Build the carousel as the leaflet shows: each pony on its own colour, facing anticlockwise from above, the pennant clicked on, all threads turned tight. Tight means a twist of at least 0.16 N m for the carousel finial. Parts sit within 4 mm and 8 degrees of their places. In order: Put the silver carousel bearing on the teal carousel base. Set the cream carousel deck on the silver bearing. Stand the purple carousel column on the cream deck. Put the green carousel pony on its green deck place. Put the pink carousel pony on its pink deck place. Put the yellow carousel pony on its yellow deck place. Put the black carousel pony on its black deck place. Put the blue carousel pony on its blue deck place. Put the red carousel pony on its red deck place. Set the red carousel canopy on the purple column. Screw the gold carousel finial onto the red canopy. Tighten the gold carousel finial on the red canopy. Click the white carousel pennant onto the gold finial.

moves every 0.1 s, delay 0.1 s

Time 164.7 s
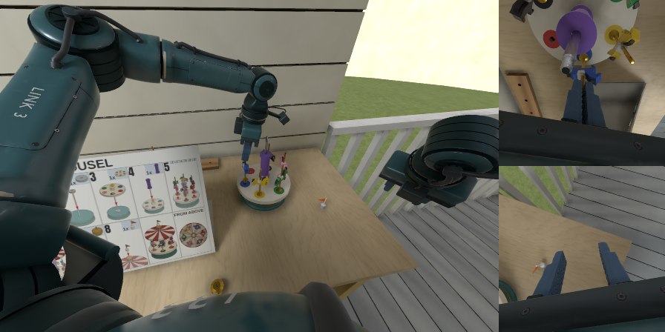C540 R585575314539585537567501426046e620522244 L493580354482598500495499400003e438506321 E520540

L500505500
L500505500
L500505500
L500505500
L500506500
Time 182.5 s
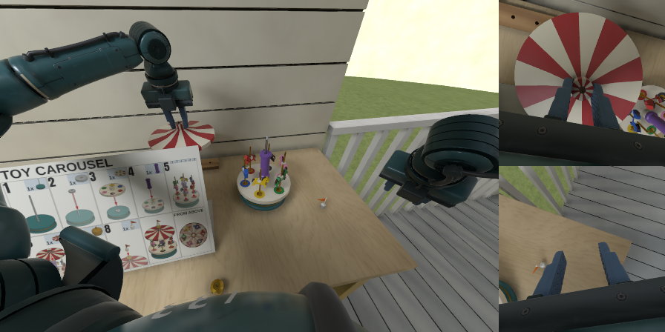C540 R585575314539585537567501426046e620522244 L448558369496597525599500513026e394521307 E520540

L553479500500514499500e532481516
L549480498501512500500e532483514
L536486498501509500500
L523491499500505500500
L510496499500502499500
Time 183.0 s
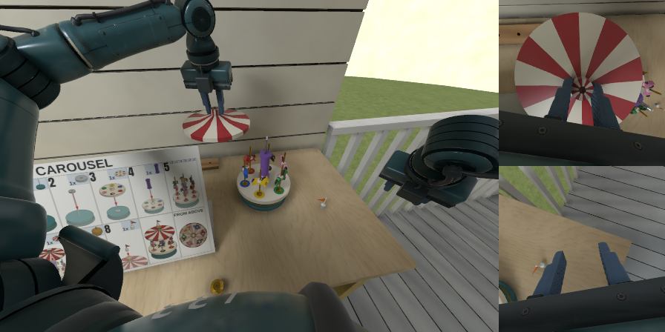C540 R585575314539585537567501426046e620522244 L474548369503597526599500488026e410512316 E520540

hold
L499500500500500500500
hold
L502500500
L508500497
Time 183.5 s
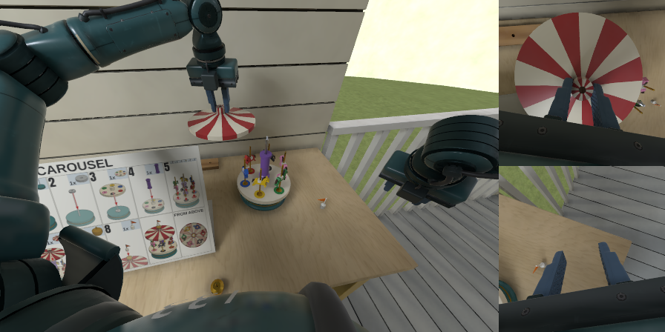C540 R585575314539585537567501426046e620522244 L477547369504597525599500486026e413512317 E520540

L518500494
L534501489
L547502485
L554502483e538491508
L554503483e540490506
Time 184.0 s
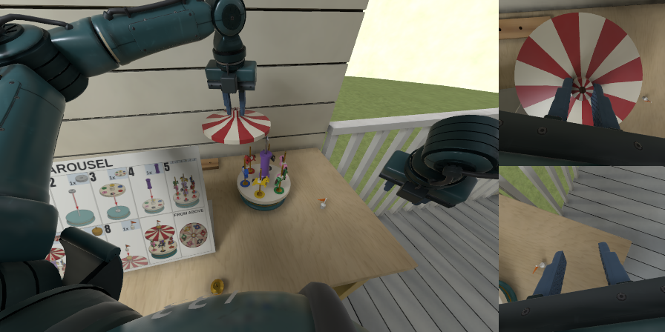C540 R585575314539585537567501426046e620522244 L491548364503597525599500486026e422510320 E520540

L542505486e532495504
L527508491500500499500e521500503
L512510496
L503511499
L500511500
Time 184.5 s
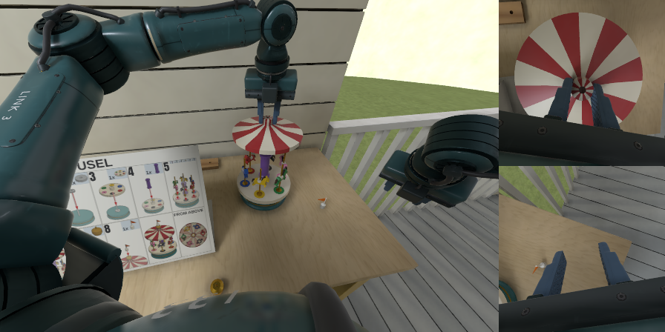C540 R585575314539585537567501426046e620522244 L510551358504597525599500486026e437508322 E520540

L500510500
L499506500
hold
hold
hold
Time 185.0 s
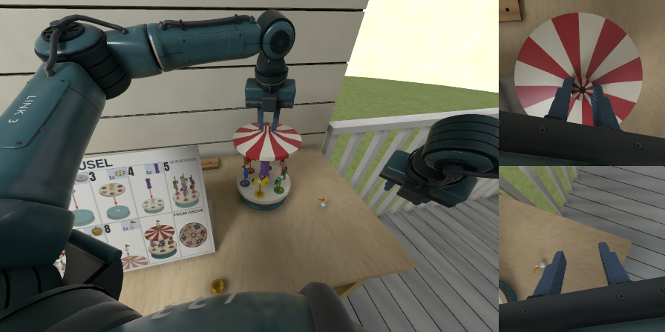C540 R585575314539585537567501426046e620522244 L510556358504597525599500486026e436510323 E520540

R500496500 L500507500
R500490500 L500516500
R500483500 L500523500
R500478500 L500524500
R500481500 L500519500
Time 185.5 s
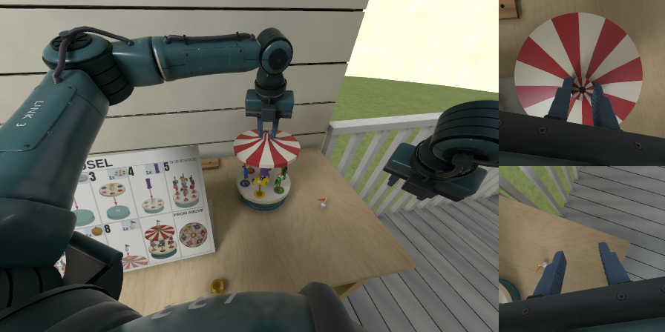C540 R585569314539585537567501426046e620520243 L510563358504597525599500486026e436513324 E520540

R500488500 L500512500500500500518
R500494500
hold
L500500500
hold
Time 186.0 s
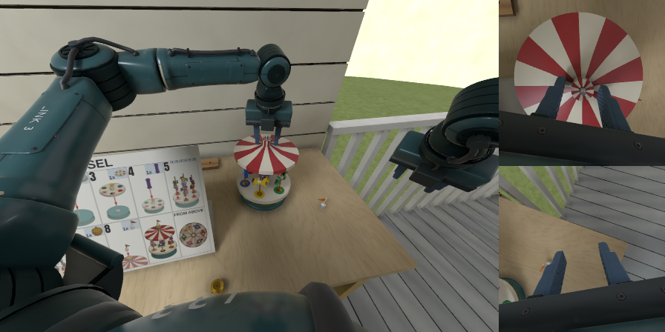C540 R585565314539585537567501426046e619518243 L510568358504597525599500486044e435516325 E520540

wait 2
L500495499e500493498
L499489497
L499479494
L499471493
L499467495
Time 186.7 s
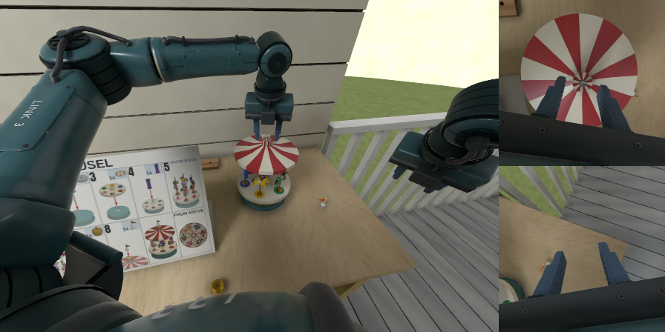C540 R585565314539585537567501426046e619518243 L509561357504597525599500486044e435513324 E520540

L500468498
L500475499
L501485500
L501493500
hold
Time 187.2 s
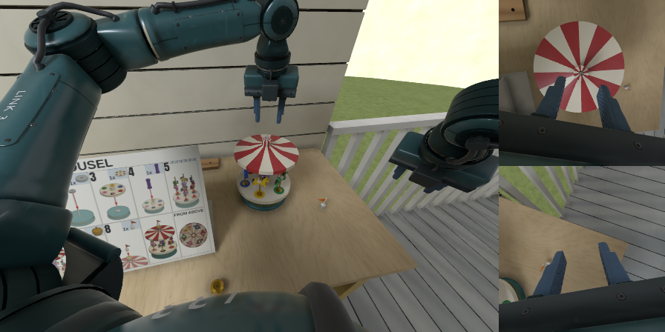C540 R585565314539585537567501426046e619518243 L510548356504597525599500486044e436508322 E520540

hold
hold
B499500504
B498500514
L499500500 B496499528
B493498542
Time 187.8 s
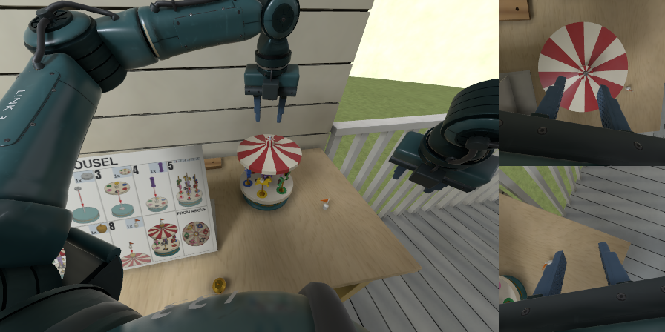C540 R585565314539585537567501426046e619518243 L510548355504597525599500486044e436507322 E520540

B491497553
B490496562
B490496568
B489496572
B489496572
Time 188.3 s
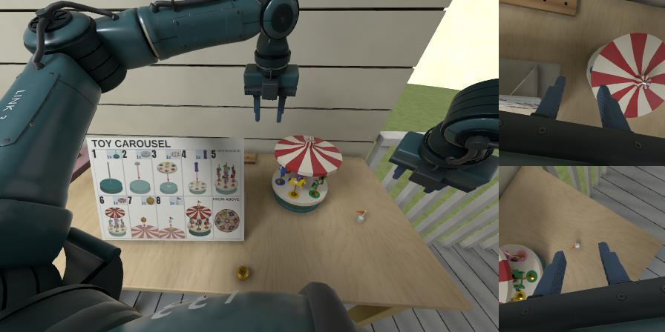C540 R585565314539585537567501426046e620518240 L509548356504597525599500486044e439507324 E520540

B489497569
B490497562
B492497553
B494498541
B496499528
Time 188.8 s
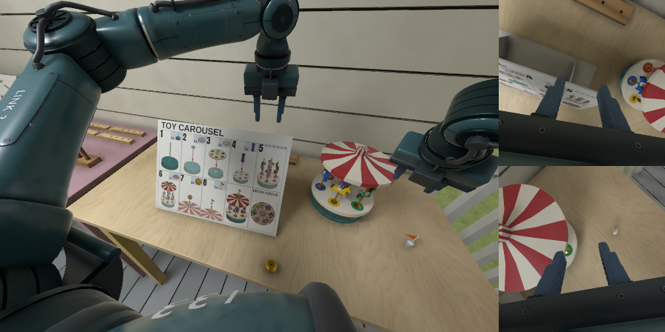C540 R585565314539585537567501426046e620518241 L510548356504597525599500486044e438507323 E520540

B498499513
hold
hold
hold
hold
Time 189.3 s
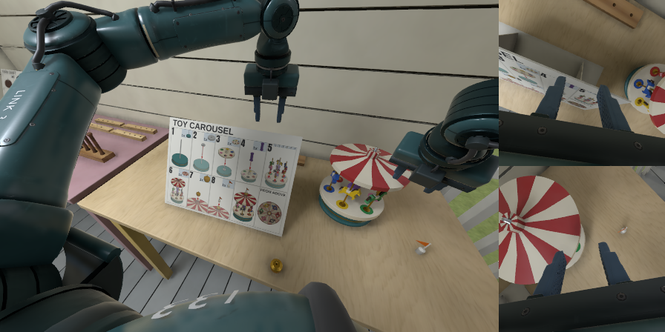C540 R585565314539585537567501426046e619518243 L510548355504597525599500486044e436507322 E520540

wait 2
E496501
E476502
E446503
E415505
E397506
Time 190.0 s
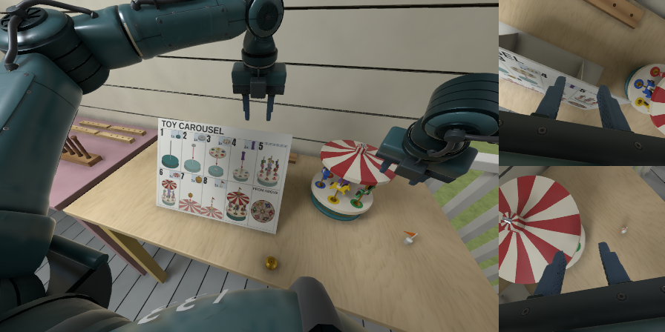C540 R577565322535585540574501432046e618518254 L498548356501597526600500495044e428507316 E515540

E397506
E418505
E451503
hold
hold
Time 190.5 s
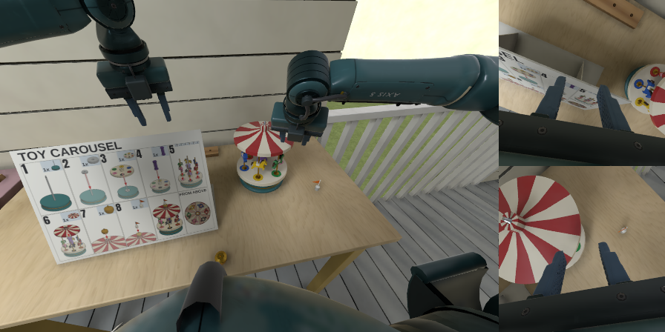C542 R523564349512585552597501475046e590517308 L437547342489597523590500543044e394506274 E487542

hold
hold
hold
hold
R495504495499496500512 L500495500
R489509488497490501500 L500488500
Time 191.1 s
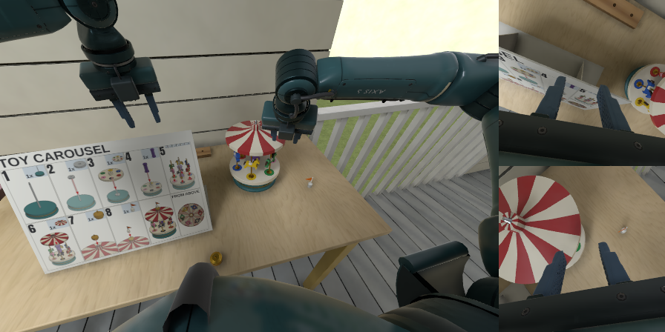C542 R521564349511585552597501477046e589517309 L435547341489597523590500544044e393506272 E486542

R481515479494482501500 L500479500
R475521472492475500500 L501473500
R471525467491471499500 L500477500
R470525465490470499500 L500485500
R470525464490471498500e486508509 L500493500
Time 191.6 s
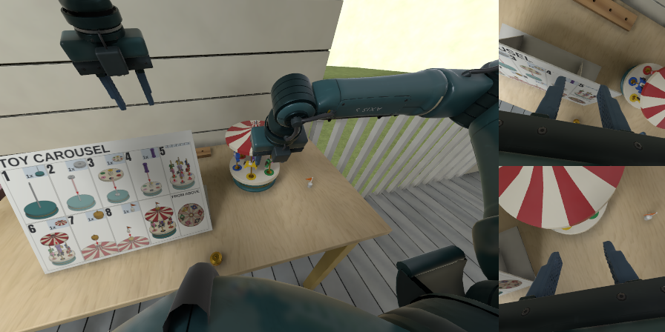C542 R508575335492591541598500519058e588521311 L435536341489597523590500544044e396503272 E486542

R470525464491470497500e481505510
R472525464491470496500
R473526464492470494500
R473525465493471494500
R473525465493471493500
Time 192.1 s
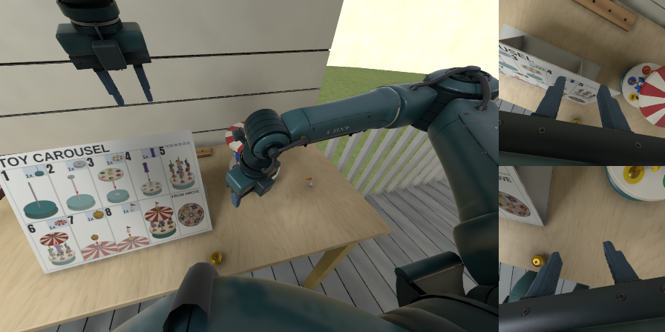C542 R491590313483597515568500573058e573527319 L435534341489597523590500544044e396502272 E486542

R474525465494470492500
R475525466495470492500
R476523467496471492500e452508505
R477521469497473492500
R483517477499480494500
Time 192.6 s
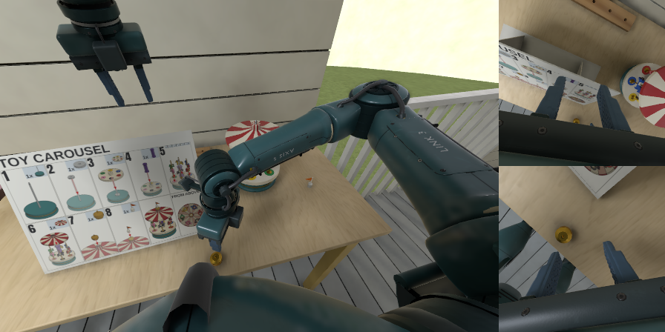C542 R478602296493600501524501597058e553532323 L435535341489597523590500544044e396502272 E486542

R489511486500487496500
R495505494
R499501498500499500500
hold
hold
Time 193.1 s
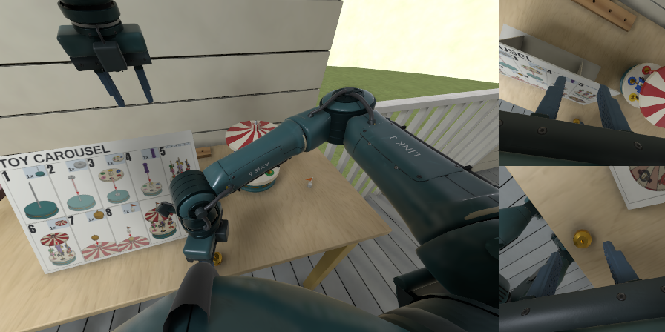C542 R474607290499600500508500600058e541534322 L435535341489597523590500544044e396502272 E486542

hold
hold
R500500501
hold
R500500501
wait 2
R500508500500500500494
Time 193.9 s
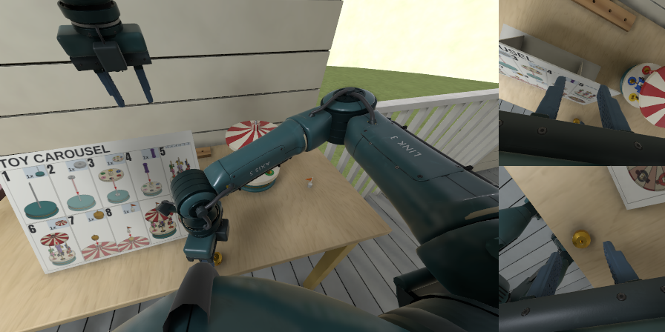C542 R474606291498600500508500600058e541534322 L435535341489597523590500544044e396502272 E486542

R501517499499500500487
R501526499
R500531500
R500526500
R500516500500499500460
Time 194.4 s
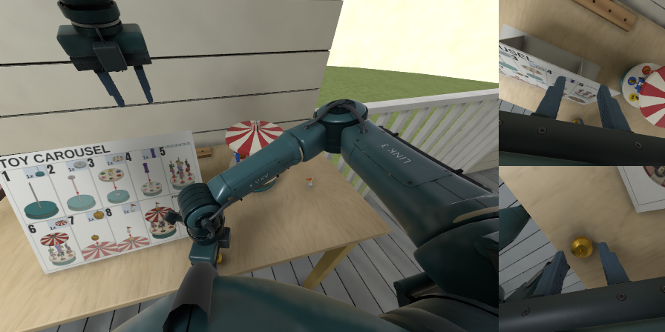C542 R474618291499600499508501600045e540542322 L435535341489597523590500544044e396502272 E486542

R500507500501499500460
R500502500501500500464
hold
R500499500
R500493500
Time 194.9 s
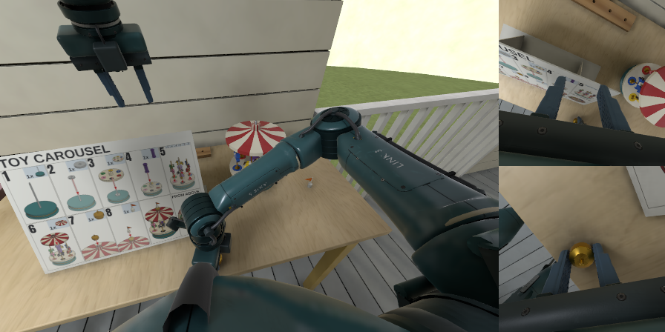C542 R474621291499600500508500600031e540543322 L435535341489597523590500544044e396502272 E486542

R500485501
R502476507500497500500
R504469515499492500500
R507464526500486500500
R510463535500482500500
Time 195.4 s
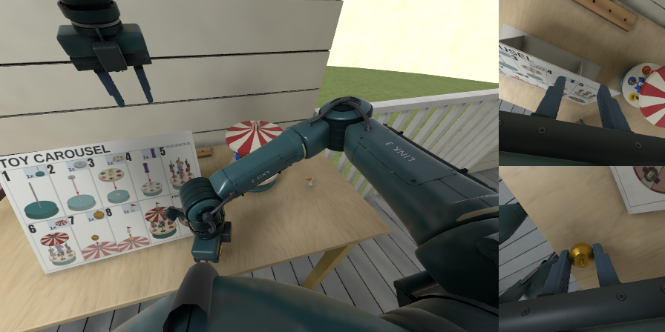C542 R475611294498600499502501600031e543537322 L435535341489597523590500544044e396502272 E486542

R512464540500480500500
R513464543500478500500
R513465543500477500500
R513466543500476500500
R513467543501475499500
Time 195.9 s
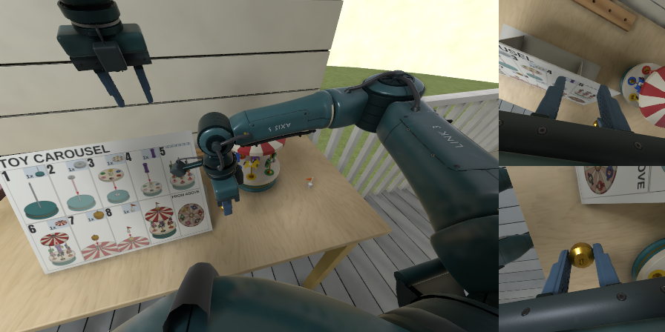C542 R482592316498600500464500593031e557527322 L435535341489597523590500544044e396502272 E486542

R513467543501474499500
R514467543500473500500e509487496
R514468545500471500500
R514469545501469500500
R514471544501469500500
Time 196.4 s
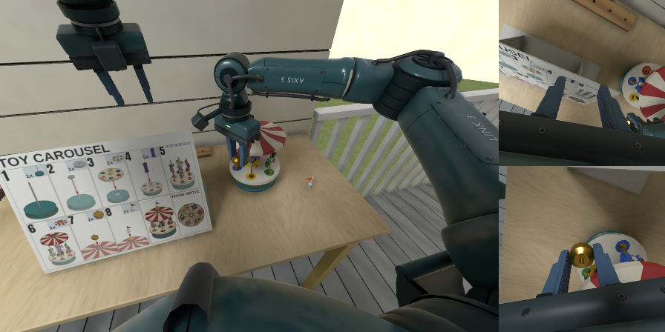C542 R490573340499600500424499565031e563521320 L435535341489597523590500544044e396502272 E486542

R513474544500469500500
R513476543500468500500
R513478543501469499500
R512481541501472499500
R508487531501480500500
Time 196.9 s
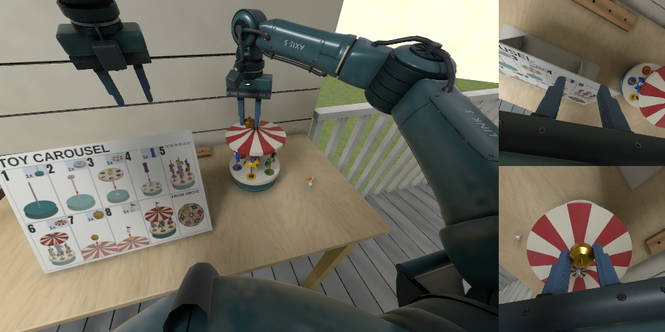C542 R498559364499600500401499512031e557518320 L435535341489597523590500544044e396502272 E486542

R505492519501488500500
R503496509501494500500
R501499503
hold
hold
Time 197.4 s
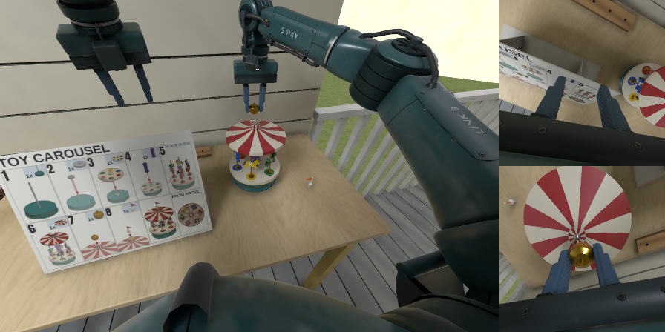C542 R501555374499600500400499491031e551517320 L435535341489597523590500544044e396502272 E486542

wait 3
R499500499
hold
R500500500
hold
hold
R502502497
R504505493
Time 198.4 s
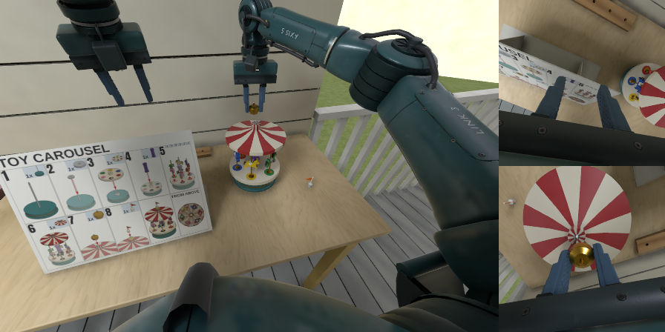C542 R500555374499600500400499491031e551517320 L435535341489597523590500544044e396502272 E486542

R505509493
R503512496
R501511498
R500508500
R500504500
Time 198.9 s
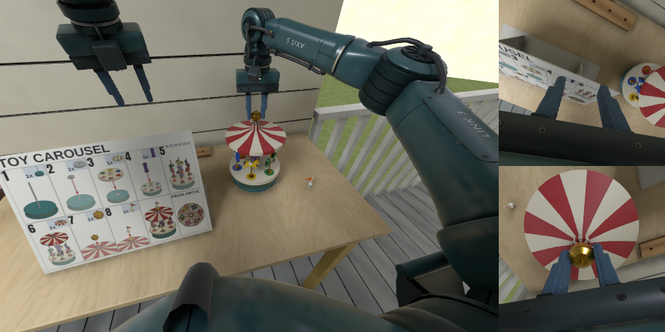C542 R502560371499600500400499491031e556519320 L435535341489597523590500544044e396502272 E486542

hold
hold
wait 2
R500500500
R500501500500503500500
R500501500500518500500
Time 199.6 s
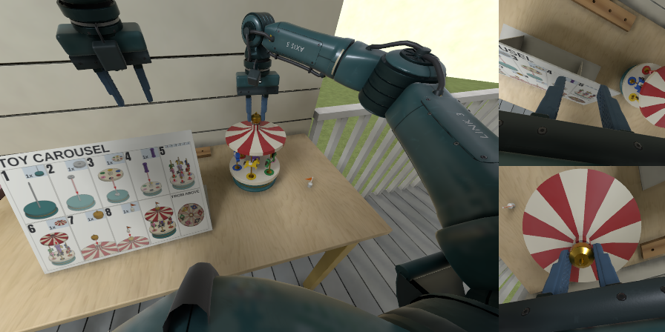C542 R502562371500600500400500491031e556520321 L435535341489597523590500544044e396502272 E486542

R500501500500535500500
R499501500500546500500
R499501500500551500500
R499501500500554500500e500495499
R499502500500554500500
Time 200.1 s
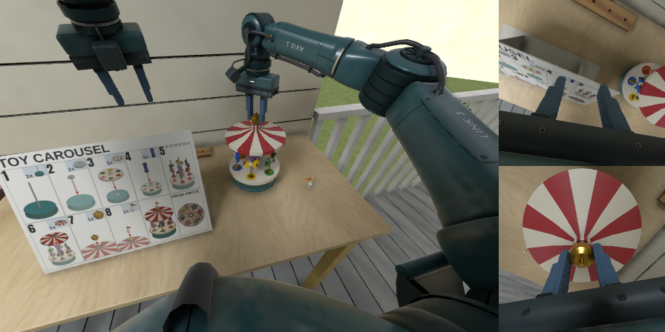C542 R502562371500600500421500562031e556520321 L435535341489597523590500544044e396502272 E486542

R499502500500554500500
R499502500500551500500
R499502500500539500500
R499502501500525500500
R499502501500519500500
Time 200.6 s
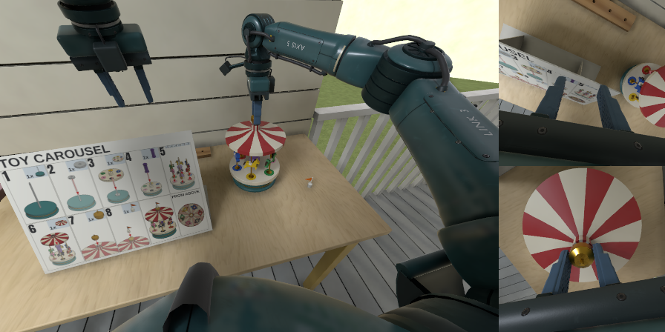C542 R502562371500600500496500600031e557518320 L435535341489597523590500544044e396502272 E486542

R499502501500518500500
R499502501500518500500
R499502501500520500500
R499502501500532500500
R499502501500546500500
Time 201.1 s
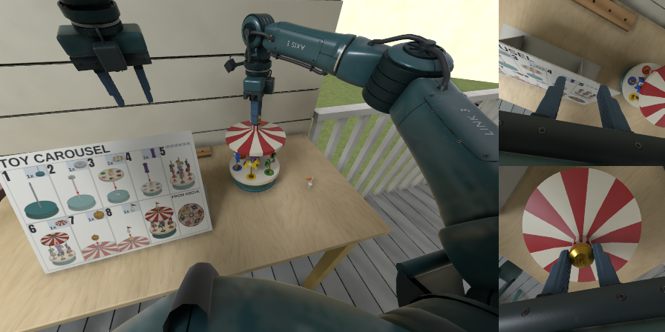C542 R502562371500600500534500594031e557518320 L435535341489597523590500544044e396502272 E486542

R499502501500552500500
R499502501500552500500
R499502501500539500500
R499502502500525500500
R499502502500519500500
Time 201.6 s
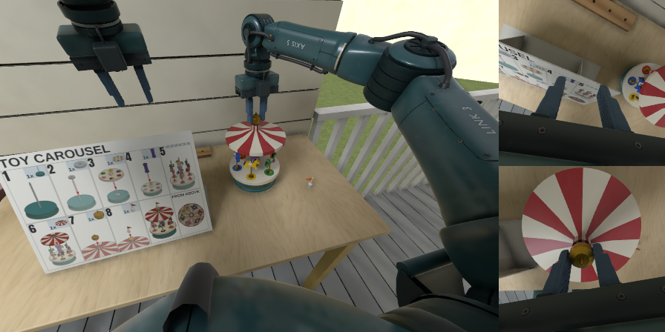C542 R502562371500600500594500535031e556517320 L435535341489597523590500544044e396502272 E486542

R499502502500518500500
R499502502500518500500e498496499
R500502502500520500500
R500502502500533500500
R500502502500544500500
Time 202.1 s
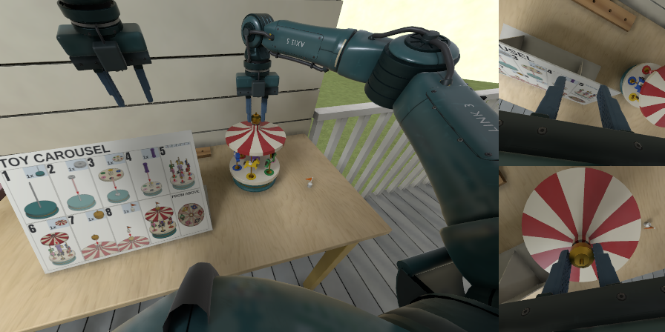C542 R502562371500600500600500500031e556515320 L435535341489597523590500544044e396502272 E486542

R500502502500537500500
R500502502500525500500
R500502502500519500500
R500502502500518500500
R500502502500518500500
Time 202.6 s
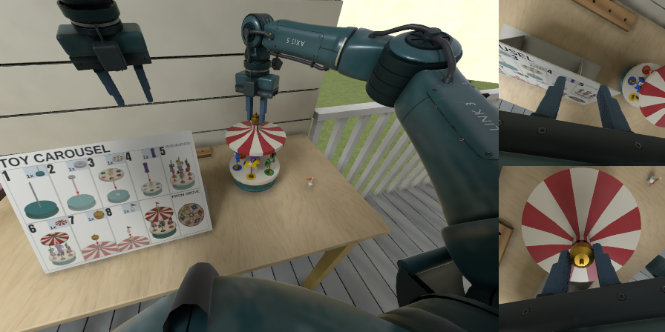C542 R502562371500600500584500446031e556515319 L435535341489597523590500544044e396502272 E486542

R500502502500521500500
R500502502500533500500
R501502502500546500500
R501502501500553500500
R501502501500551500500
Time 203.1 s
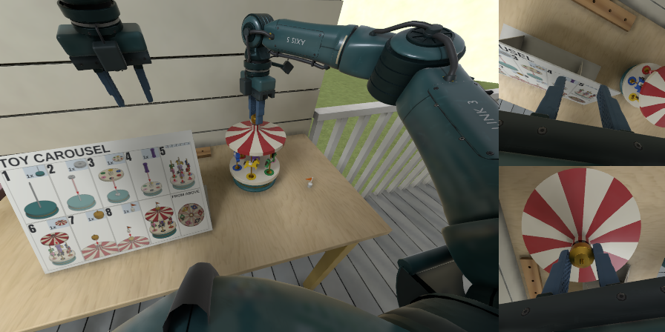C542 R502562371499600500537500407031e556514319 L435535341489597523590500544044e396502272 E486542

R501502501500538500500
R501502501500523499500
R501502501500516499500
R501502501500514500500
R501502501500514500500
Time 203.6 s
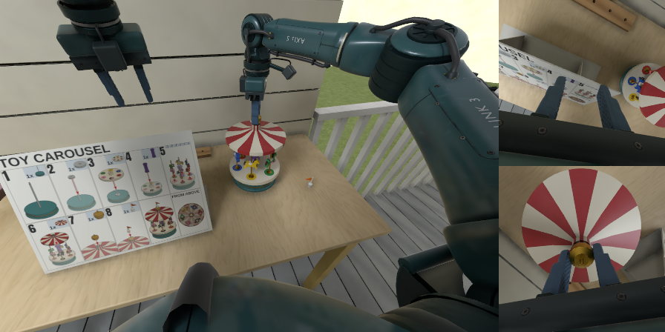C542 R502562371499600500482500402031e556513319 L435535341489597523590500544044e396502272 E486542

R501502501500513499510
R501502501500508500500
hold
R500500500500500500500
R500500499500497500500
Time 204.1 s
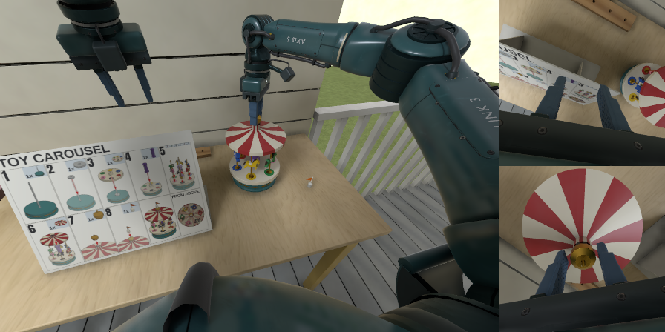C542 R502562371499600500467500406041e556512318 L435535341489597523590500544044e396502272 E486542

R500500500500482500500
R500500500500465500500
R500500500500453500500
R500500500500448500500e500501500
R500500500500446500500
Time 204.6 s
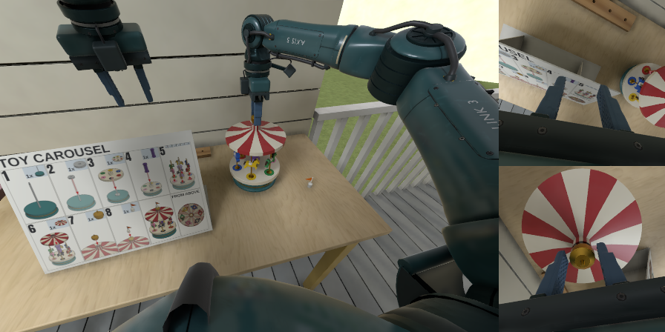C542 R502562371500600500532500405041e556513319 L435535341489597523590500544044e396502272 E486542

R500500500500446500500
R500501500500446500500
R500500500500446500500
R500500500500446500500
R500500500500445500500
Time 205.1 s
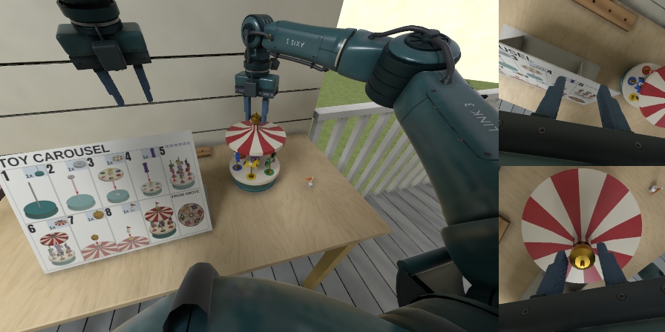C542 R502562371500600500595500468041e556515319 L435535341489597523590500544044e396502272 E486542

R500500500500445500500
R500500500500446500500
R500500500500446500500
R500500500500446500500
R500500500500445500500e500499500
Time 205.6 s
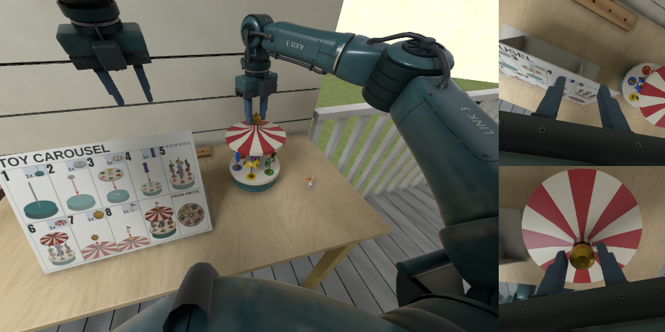C542 R502562371500600500569500572041e556518320 L435535341489597523590500544044e396502272 E486542

R500500500500445500500
R500500500500446500500
R500501500499446500500
R500500500499446500500
R500500500500446500500
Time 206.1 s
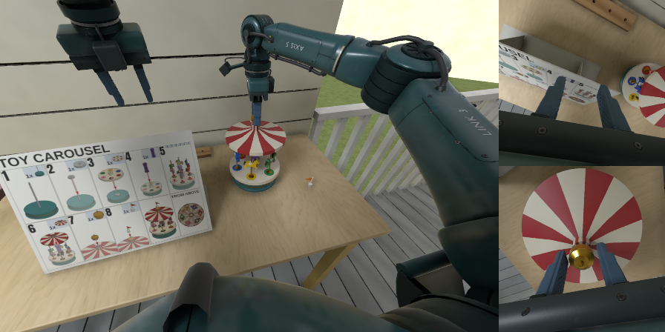C542 R502563371500600500484500599041e556518320 L435535341489597523590500544044e396502272 E486542

R500500500500445501500
R500500500500446500500
R500500500500446500500
R499500500500446500500
R500500500500446500500
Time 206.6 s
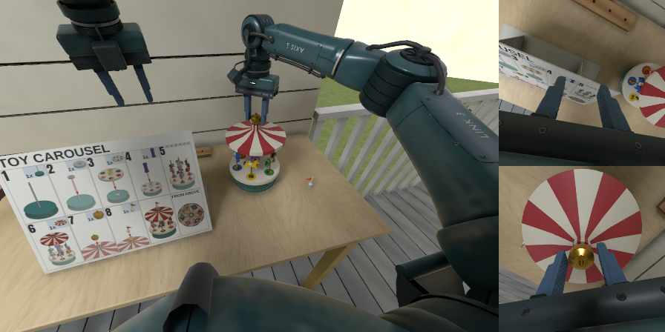C542 R502562371500600500407500537041e557520321 L435535341489597523590500544044e396502272 E486542

R500500500500446500500
R500500500500450500500
R500500500500458500500
R500500500500475500500
R500500500500491500500
